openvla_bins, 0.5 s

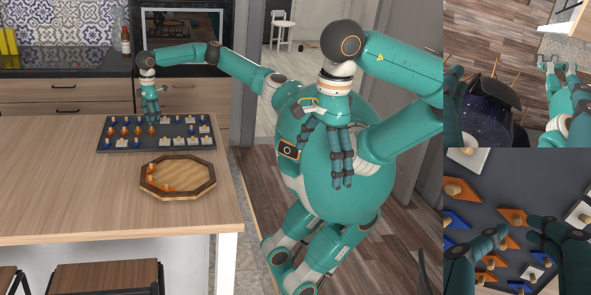R -280 -111 1518, 0 90 44, 63 34 -70, 22, tips 0 -20 146, 12 19 147, -12 19 147. L 194 26 758, -3 88 48, -34 -46 82, 126, tips 0 75 145, 12 -74 147, -12 -74 147. Base. Camera 702, 3 -88 -48

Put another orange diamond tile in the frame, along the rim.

128 135 132 128 128 128 23 128 133 128 128 124 128 128 124 128 128 128 128 128 128 128 255 128 128 128 128 128 128 128 128 128 128 128 128
